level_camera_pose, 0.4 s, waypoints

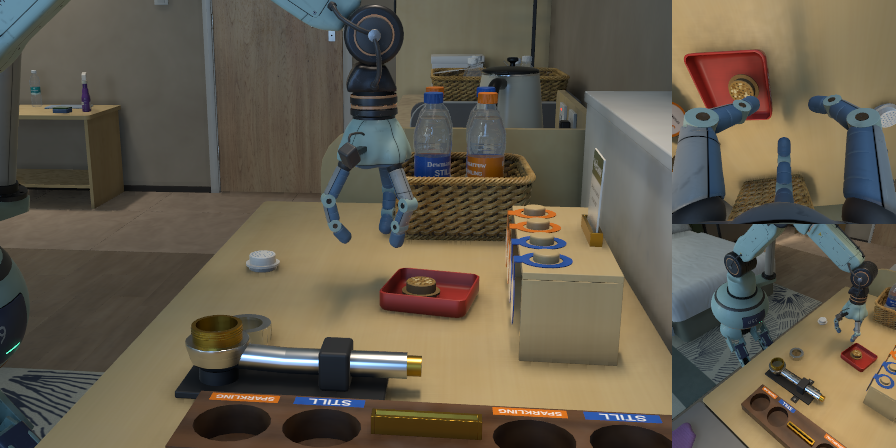R 48 295 1086, 1 100 -1, -62 1 79, 63, tips 0 -40 146, 34 20 146, -34 20 147. Base. Camera 1179, 0 25 97, 100 1 0
R512574521501600499438501579063t500500500i500500500m500500500 B500500500

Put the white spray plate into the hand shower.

R487574538500600499437501578063i501500500 B499500500
